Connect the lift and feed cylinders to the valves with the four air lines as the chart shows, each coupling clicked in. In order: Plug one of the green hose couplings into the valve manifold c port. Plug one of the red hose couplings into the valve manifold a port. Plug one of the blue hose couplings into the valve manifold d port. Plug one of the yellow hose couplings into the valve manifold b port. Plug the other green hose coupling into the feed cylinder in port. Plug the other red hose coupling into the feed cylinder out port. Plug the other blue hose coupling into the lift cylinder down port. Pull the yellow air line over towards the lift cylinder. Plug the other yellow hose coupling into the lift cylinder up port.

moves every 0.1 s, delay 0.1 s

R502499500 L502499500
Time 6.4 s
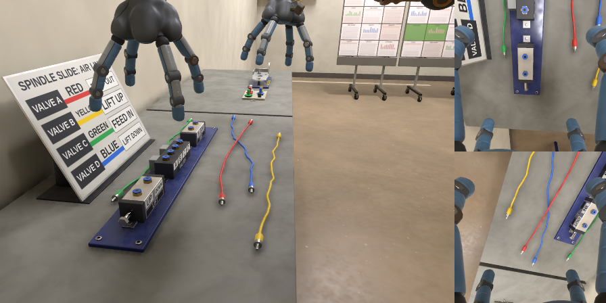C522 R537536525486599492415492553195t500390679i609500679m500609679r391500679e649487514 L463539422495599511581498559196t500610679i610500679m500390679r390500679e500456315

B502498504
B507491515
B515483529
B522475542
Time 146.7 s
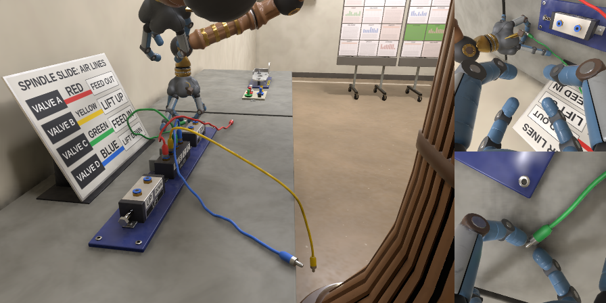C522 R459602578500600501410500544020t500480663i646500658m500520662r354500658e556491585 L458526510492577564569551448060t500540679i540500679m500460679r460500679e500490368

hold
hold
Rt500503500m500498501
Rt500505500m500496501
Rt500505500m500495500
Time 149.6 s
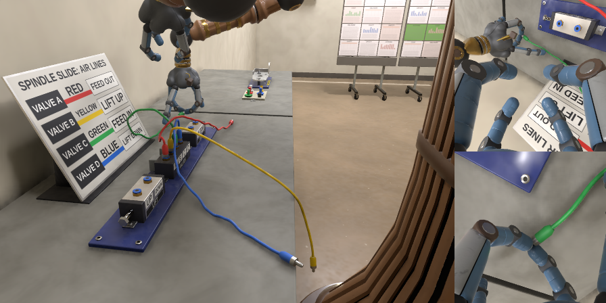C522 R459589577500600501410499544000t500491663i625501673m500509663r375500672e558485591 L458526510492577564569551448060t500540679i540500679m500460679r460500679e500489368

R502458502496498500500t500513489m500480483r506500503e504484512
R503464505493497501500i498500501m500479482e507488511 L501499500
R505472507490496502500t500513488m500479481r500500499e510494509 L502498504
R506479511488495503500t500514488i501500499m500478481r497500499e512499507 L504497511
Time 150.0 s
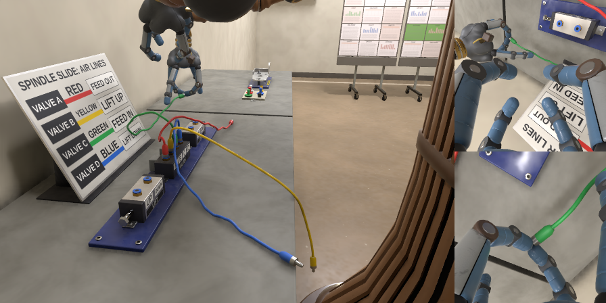C522 R460575579498600494409501541000t500491663i620500675m500509663r381500675e562480596 L459526510492577564569551448060t500540679i540500679m500460679r460500679e500490368

R507484513486494503500t500514487i502500499m500477480r496500498e511502505 L505496522
R507486513484493503500t500515487i502500499m500477479e508504502 L507494532
R507487513484493504500t500515486m500476478e505504501 L508493541
R507487512485493504500 L509492546501500501500
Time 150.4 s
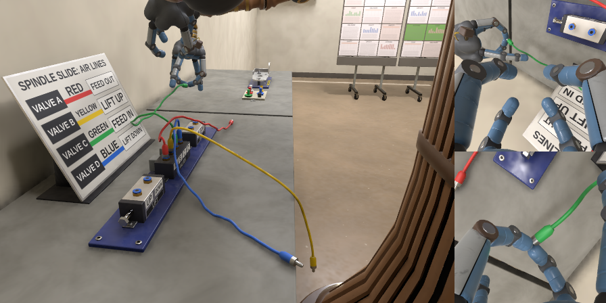C522 R463567585494595469405504530000t500491663i622500674m500509663r377500674e570481600 L461524524493577564569550447060t500540679i540500679m500460679r460500679e496486380

R508486512485493503500t500516485i499500500m500475476r501500501 L510492547e493490544
R507486512485493504500 L510491547e494487545
R507486512485493504500t500517484i499500500m500474475r502500501 L510491548e497487547
R507487512485493503500 L510491548e499487548
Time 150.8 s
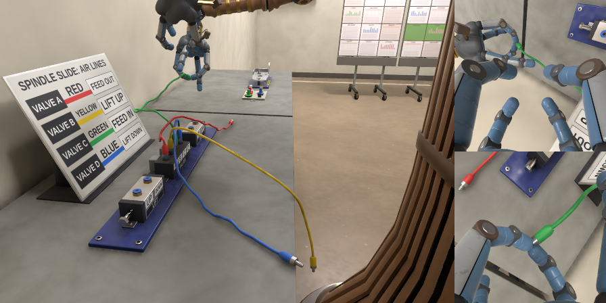C522 R465561590494585448402504518000t500491663i621500674m500509663r378500674e570482600 L465521546493576564568551447060t500540679i540500679m500460679r460500679e494481400

R507487512485493503500t500518483i498500501m500473473r502500501 L509493547e502488547
R507487511485494504500 L508497545e505489546
R506487509487494503500i497500501m500472472r502500501 L507505541e509493543
R506489507489494502500t500519482m500471471r503500501 L506513537e511496540
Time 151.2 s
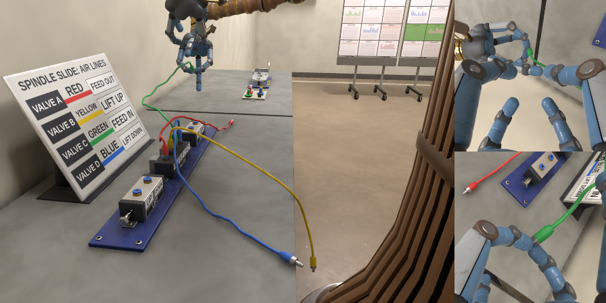C522 R468556595495571430400501508000t500491663i619500675m500509663r380500675e561480596 L468521567493577564568550447060t500540679i540500679m500460679r460500679e495476419

R505492504493496502500 L504522532
R504495501496498501500t500520481i498500501m500470470r502500501 L503529528
R503496499498499500500t500519483i498500502m500472472r502500501 L503529524
Rt500515486i494500503m500476478r505500502 L502525520
